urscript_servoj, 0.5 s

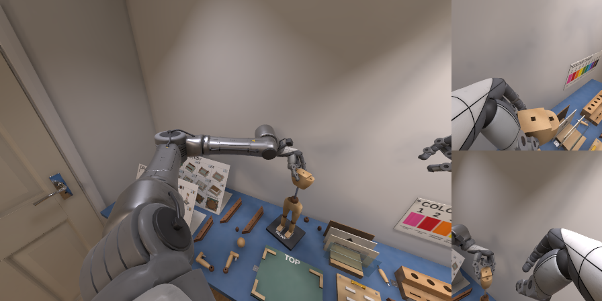R joints 77 38 -42 91 93 -54 24, 701 65 599, -16 57 -81, 66 67 34, 7, tips 16 34 135, 17 67 135, 7 47 80, -11 44 71. L joints 40 77 -41 109 74 -43 61, 680 347 383, 4 -56 -83, -99 -13 3, 22, tips 14 -23 134, 17 -74 136, 7 -49 68, -11 -46 60. Torso joints 860. Base. Head 55 30. Camera 109 77 823, 49 71 -50, 82 -57 0
servoj([1.3425, 0.6599, -0.7267, 1.5874, 1.6229, -0.9446, 0.4168]) # right
rq_move(239) # right
set_thumb([0.016, 0.034, 0.135]) # right
set_index([0.017, 0.067, 0.135]) # right
set_middle([0.007, 0.047, 0.080]) # right
set_ring([-0.011, 0.044, 0.071]) # right
servoj([0.6953, 1.3441, -0.7143, 1.9047, 1.2931, -0.7468, 1.0728]) # left
rq_move(201) # left
set_thumb([0.014, -0.023, 0.134]) # left
set_index([0.017, -0.074, 0.136]) # left
set_middle([0.007, -0.049, 0.068]) # left
set_ring([-0.011, -0.046, 0.060]) # left
set_torso([0.860])
set_base([0.000, 0.000, 0.0000])
set_head([0.9592, 0.5252])

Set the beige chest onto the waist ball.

servoj([0.6636, 1.3503, -0.7007, 1.9173, 1.2420, -0.7210, 1.1423]) # left
rq_move(239) # left
set_thumb([0.016, -0.042, 0.130]) # left
set_index([0.019, -0.055, 0.130]) # left
set_base([0.000, 0.000, 0.0001])
set_head([0.9566, 0.5257])
